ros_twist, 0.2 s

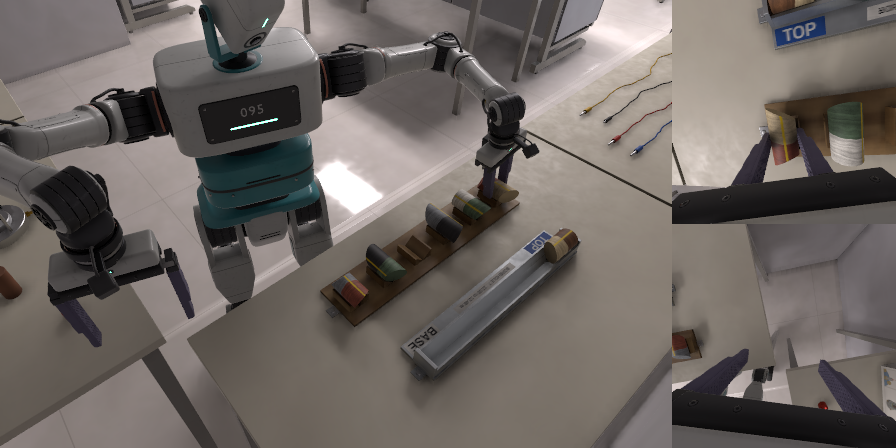R 513 -270 259, 0 0 -100, 0 -100 0, 128. L 258 578 48, -7 18 -98, 32 -93 -19, 47. Base. Camera 985 -110 874, -66 22 -72, 34 94 -3

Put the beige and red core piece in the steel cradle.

right_twist: {linear: {x: 0.000, y: 0.000, z: 0.000}, angular: {x: 0.00, y: 0.00, z: 0.00}}
right_gripper: {position: 0.128}
left_twist: {linear: {x: 0.002, y: -0.004, z: 0.000}, angular: {x: 0.00, y: 0.00, z: 0.00}}
left_gripper: {position: 0.037}
cmd_vel: {linear: {x: 0.000, y: 0.000}, angular: {z: 0.00}}
